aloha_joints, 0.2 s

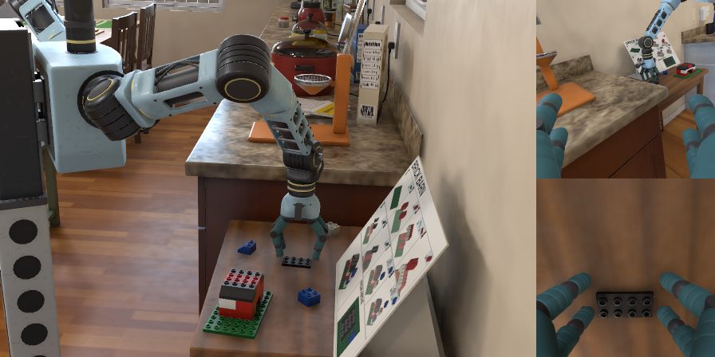R joints -54 138 21 106 110 -44 73, 445 -296 27, 0 0 -100, 84 -55 0, 62, tips 18 -39 131, 19 39 131, -19 39 131, -19 -39 132. L joints 30 128 -80 120 23 79 117, 284 339 242, 42 -91 -7, -89 -40 -21, 112, tips 19 66 131, 19 -66 131, -19 -66 131, -19 66 131. Torso joints 631. Base. Camera -182 -1474 682, 40 85 -35, 91 -41 3
[0.529, 2.231, -1.401, 2.088, 0.397, 1.376, 2.044, 1.00, 0.019, 0.066, 0.131, 0.019, -0.066, 0.131, -0.019, -0.066, 0.131, -0.019, 0.066, 0.131, -0.948, 2.403, 0.361, 1.856, 1.913, -0.766, 1.269, 0.55, 0.018, -0.039, 0.131, 0.019, 0.039, 0.131, -0.019, 0.039, 0.131, -0.019, -0.039, 0.132, 0.631, 0.000, 0.000, 0.000]

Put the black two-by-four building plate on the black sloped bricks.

[0.529, 2.230, -1.402, 2.088, 0.397, 1.377, 2.043, 1.00, 0.019, 0.066, 0.131, 0.019, -0.066, 0.131, -0.019, -0.066, 0.131, -0.019, 0.066, 0.131, -0.964, 2.408, 0.360, 1.851, 1.905, -0.751, 1.274, 0.34, 0.018, -0.027, 0.131, 0.019, 0.028, 0.131, -0.019, 0.028, 0.131, -0.019, -0.027, 0.132, 0.631, 0.000, 0.000, 0.000]
